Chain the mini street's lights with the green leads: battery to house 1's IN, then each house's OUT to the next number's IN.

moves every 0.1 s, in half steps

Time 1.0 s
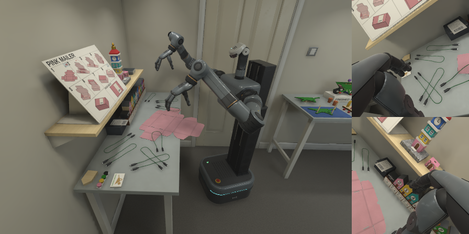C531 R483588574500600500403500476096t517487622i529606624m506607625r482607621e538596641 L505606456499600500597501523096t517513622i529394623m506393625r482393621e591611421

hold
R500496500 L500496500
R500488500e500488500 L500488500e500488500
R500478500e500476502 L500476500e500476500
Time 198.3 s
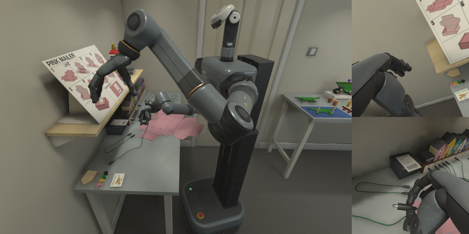C531 R451648474469589466442511581000t517533608i525554609m506545564r486543556e543643521 L452558382499600500598501520096t517513622i529394623m506393625r482393621e536564344

R499500464500492500500 L504500496500498500500 B500500483
R498500468500492500500 L504500496 B500500484
R500500472500494500500e488500497 L504500496 B500500486
R500500472500494500500 L504500496 B500500487
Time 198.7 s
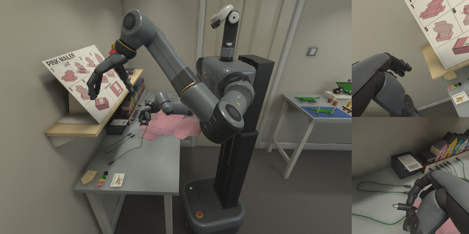C531 R451648473469589466442511581000t517533608i525554609m506545564r486543556e543642520 L448558387499600500599501516096t517513622i529394623m506393625r482393621e531564346

R500500474500494500500 L503500494500498500500 B500500489
R500498478498494500500 L505498493 B500500490
R500498480500494500500 L505498493 B500500492
R500500482500496500500 L505500493 B500500494
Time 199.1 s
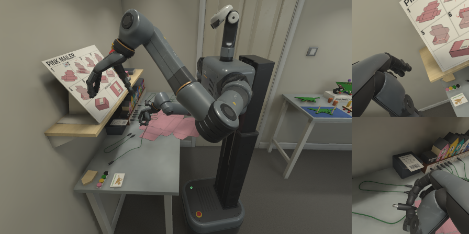C531 R450648472470589465441511580000t517533608i525554609m506545564r486543556e542642519 L447558390499600500599501514096t517513622i529394623m506393625r482393621e529564347

R500500486500498500500 L505500493500498500500 B500500496
R501500488500498500500 L505500493 B500500497
R501500492500498500500 L505500493500498500500
R499500494 L503500494
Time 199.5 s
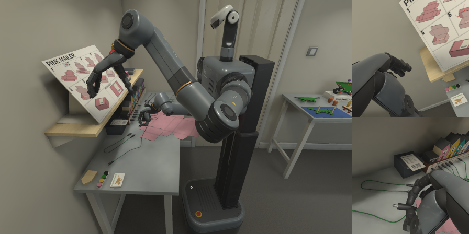C531 R451648470470589465440511580000t517533608i525554609m506545564r486543556e542642518 L447558389499600500599501514096t517513622i529394623m506393625r482393621e529564347

R499500494500498500500 L503500494500498500500
hold
hold
Rt503505498i499494496 L502500500
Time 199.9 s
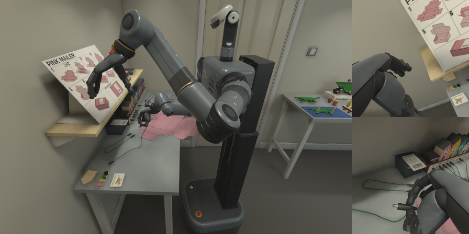C531 R450648469470589465440511579000t517533608i525554609m506545564r486543556e542642518 L447558389499600500599501515096t517513622i529394623m506393625r482393621e530564346

hold
hold
hold
R506500513500502500500e500500518
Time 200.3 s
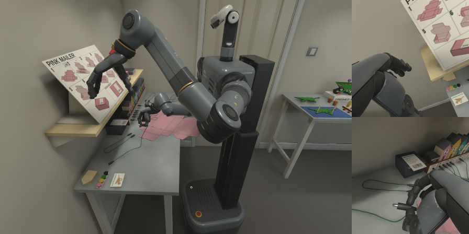C531 R450648469470589465440511579000t517532608i525554609m506545564r486543556e542642518 L448558388499600500599501515096t517513622i529394623m506393625r482393621e530564346

R514500533500506500500e510502529
R527500555500510498500e530502535
R538500576498512498500e549502538
R543498587498514498500e562500545
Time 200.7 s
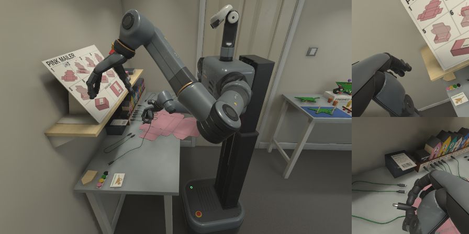C531 R456648480469589466445512583000t518532608i525554609m506545564r486543556e548642526 L448558388499600500599501515096t517513622i529394623m506393625r482393621e530564346

R546500593500516498500t502506498e566496544
R548500593500516498500t502507497i499492495e568490544
R548500593500516498500t502508497i499491494e572484543
R548500593500516498500t502509497e571478540
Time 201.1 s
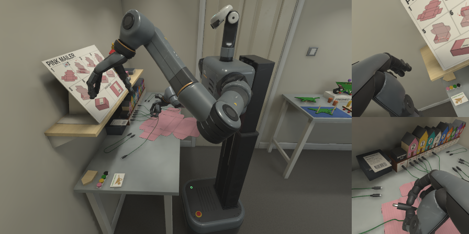C531 R466648500466589469455513588000t517532608i524553609m506545564r486543556e563640535 L448558388499600500599501515096t517513622i529394623m506393625r482393621e530564346

R544502591500516498500t503510496i499490493e571476536
R534502593500516498500i499491494e560476529
R520502592500514496500t502506498i499493496e545478523
R501506591500514496500t502505498i499494496e526484515
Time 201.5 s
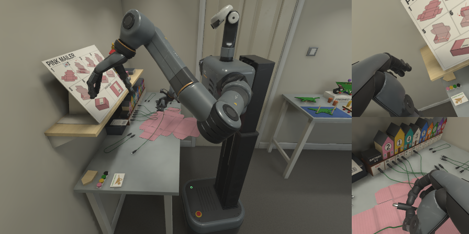C531 R473648520464589472465515592000t517533608i525554609m506545564r486543556e576635542 L448558388499600500599501515096t517513622i529394623m506393625r482393621e530564346

R487508588500514498500e509492511
R479508587500514500500t502506497i499493495e497498508
R479506589500514498500t502508497i499492495e491502509
R479506587500514498500t502509497i499491494e485502510
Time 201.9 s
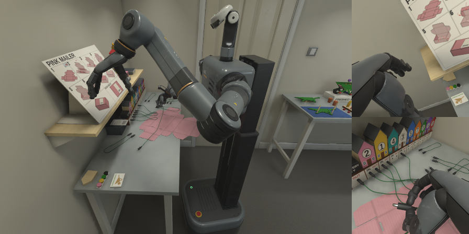C531 R470650539463589475475517595000t517532608i525553609m506545564r486543556e577634544 L448558388499600500599501515096t517513622i529394623m506393625r482393621e530564346

R479506589500514498500t502510496i499490493e483502510
R479508589500514498500t503511496i499489493e479502513
R479506587500514500500t503511495i499489492e478502515
R478506585500514500500e474502515
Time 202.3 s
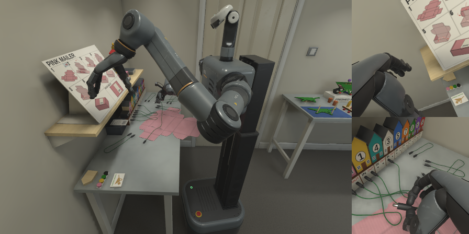C531 R465651558462590478484518597000t517533608i525553609m506545564r486543556e573635546 L448558388499600500599501515096t517513622i529394623m506393625r482393621e530564346

R479508587500514498500e472502518
R476508586500514498500e468500518
R476512584500514500500e466500518
R469522576500514500500e462500517
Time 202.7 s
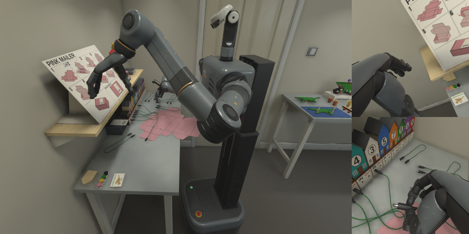C531 R461653575461590480493519598000t517533608i525553609m506545564r486543556e566635550 L448558388499600500599501515096t517513622i529394623m506393625r482393621e530564346

R460532569500514500500e454500516
R453538562500514500500
R451544559500512498500
R451546557500512498500
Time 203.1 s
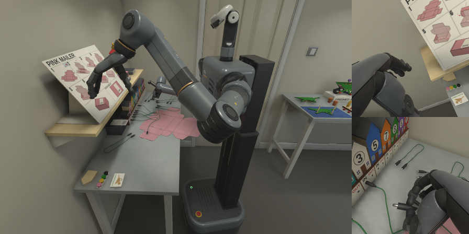C531 R450661591460590483504520598000t517533608i525553609m506545564r486543556e555635554 L448558388499600500599501515096t517513622i529394623m506393625r482393621e530564346

R451548557500514500500
R449548557500514500500
R448546555500514500500
R452544550500512500500
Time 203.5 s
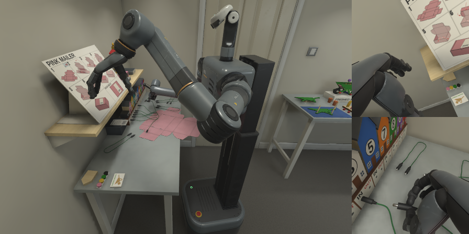C531 R440671604459590487514521597000t517533608i524553609m506545564r486543556e541633555 L448558388499600500599501515096t517513622i529394623m506393625r482393621e530564346

R453544542500510500500
R457536529500506500500
R464528517502504500500
R474520505502502500500
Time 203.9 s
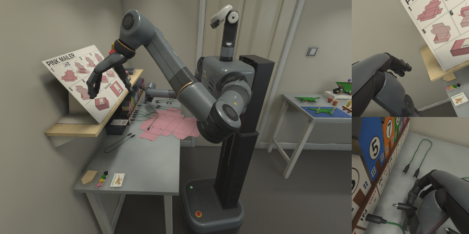C531 R430679611459590488519521596000t517533608i524553609m506545564r486543556e529630556 L448558388499600500599501515096t517513622i529394623m506393625r482393621e530564346

R484512500
Rt503509496i499490493
R498502500t503506498i500493496
Rt503505498i500494496
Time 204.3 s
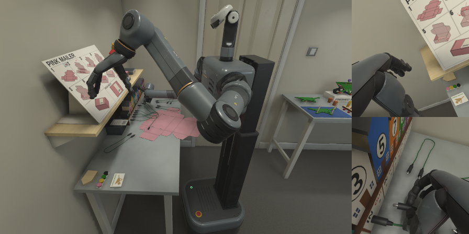C531 R428681612459590489520521596000t517533608i525553609m506545564r486543556e526629556 L448558388499600500599501515096t517513622i529394623m506393625r482393621e530564346

hold
Rt502505498
R496500499
R488502499500502500500
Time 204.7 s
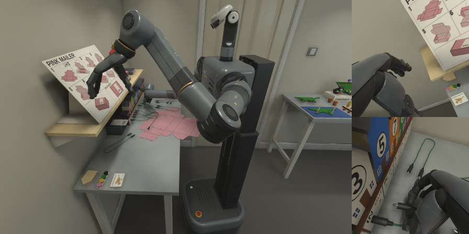C531 R428681612459590489520521596001t518532608i525553609m506545564r486543556e526629555 L448558388499600500599501515096t517513622i529394623m506393625r482393621e530564346

R480504502500504502500
R476504503500504502500
R480502502
R484500500500502500500
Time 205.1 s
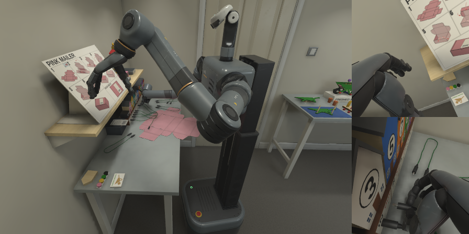C531 R423682612458590490522521595001t518532608i525553609m506545564r486543556e521627555 L448558388499600500599501515096t517513622i529394623m506393625r482393621e530564346

R488500499
R488498501
R492500501
R492500499
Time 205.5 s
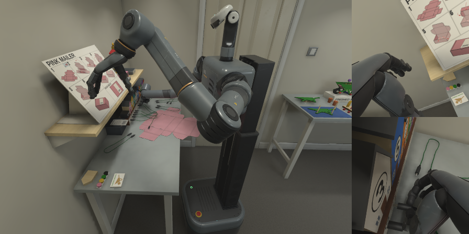C531 R421682612458590490523521595001t518532608i525554609m506545564r486543556e518626555 L448558388499600500599501515096t517513622i529394623m506393625r482393621e530564346

Rt501506498
Rt502507497i500492495
Rt502508497
Rt502509497i499490494
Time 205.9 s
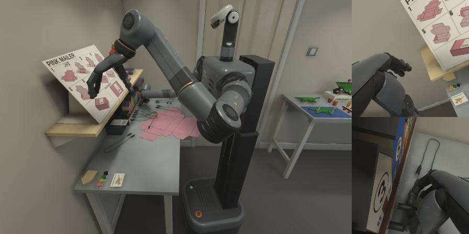C531 R421682612458590490523521595000t517532607i525554609m506545564r486543556e517626554 L448558389499600500599501515096t517513622i529394623m506393625r482393621e530564346

Rt502510496i499489493
Rt503513495i499487491
R494498497500500502500t504518491i499483487
R489498493503500506500
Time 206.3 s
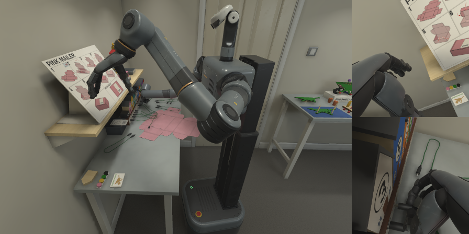C531 R421682612457590490523521595000t516533607i525554609m506545564r486543556e517626554 L448558389499600500599501515096t517513622i529394623m506393625r482393621e530564346

R485498492503500506500t505518491i499481486
R483496490501502506500
R480494488501500506500
R478496487501500506500
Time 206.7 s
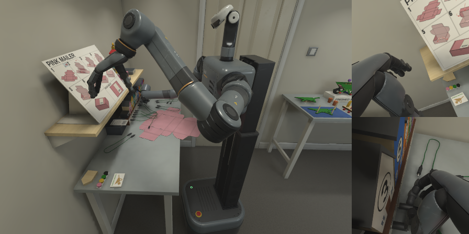C531 R420682612454588492524521595000t515534607i525554610m506545564r486543556e517626554 L448558389499600500599501515096t517513622i529394623m506393625r482393621e530564346

R474496487 L498502496
R472496487501498504500
R474496487t506517491i499481486
hold
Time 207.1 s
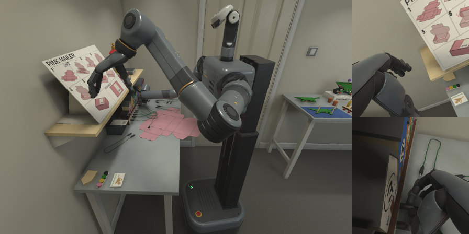C531 R418682612453588492524521595000t515535607i525555610m506545564r486543556e516626553 L448558389499600500599501515096t517513622i529394623m506393625r482393621e530564346

R480496488 L498502496
hold
R482496488t506520489i498478483
R487498492t508526483i498473476e501498506 L494504497
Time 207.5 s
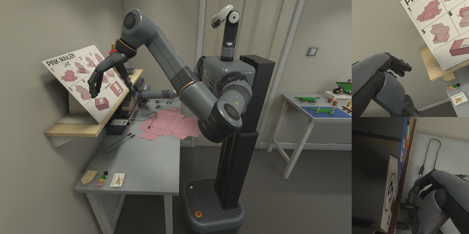C531 R418682612453588492524521595000t514535607i525555611m506545564r486543556e516626553 L449558389499600500599501515096t517513622i529394623m506393625r482393621e530564346

R491498495t508527482i498472474
R498498496
R502498500
R502498500 L496500500
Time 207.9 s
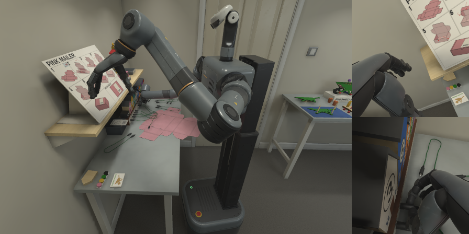C531 R418682612452588492523521595000t514536607i525555611m506545564r486543556e517626554 L448558388499600500599501515096t517513622i529394623m506393625r482393621e530564346

Rt506521487i498477481
R500500498t502508497i499491495 L500500500
R500500498t500499500i500501500 L500500500
R502500498t500498500
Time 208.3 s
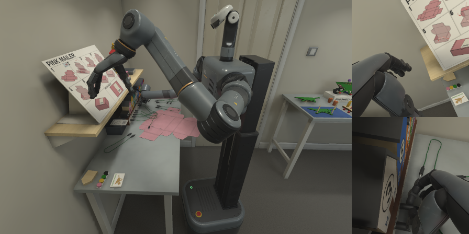C531 R418682612452587492523521595000t513535607i525556611m506545564r486543556e518626555 L448558388499600500599501515096t517513622i529394623m506393625r482393621e530564346

Rt500498500i500502500
Rt500498500i500502500
R500500500t501494500i501507499m500500502r500499502
Rt503494500i501506498m500499505r500499505
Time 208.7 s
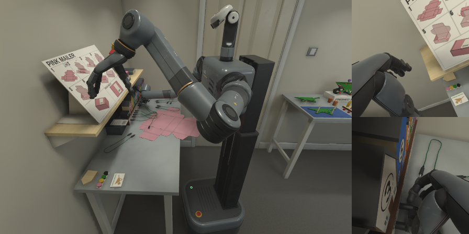C531 R418682612452587492522521595005t514531607i525561610m506545565r487542557e518626555 L448558389499600500599501515096t517513622i529394623m506393625r482393621e530564346

Rt504494500i500503498m500498507r500497506
Rt504497500m500499507r500498506
R498500498t502501501i500499500m500500506r500499505
Rt500504501
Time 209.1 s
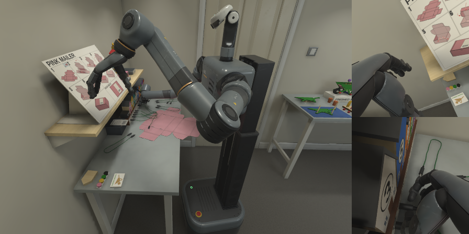C531 R418682612452587492522521595008t518528608i525562609m506544573r487540565e518626555 L448558389499600500599501515096t517513622i529394623m506393625r482393621e530564346

R498500498t499504500r500500502 L502500498
Rm500500501
R500498498r500500501
R502496500
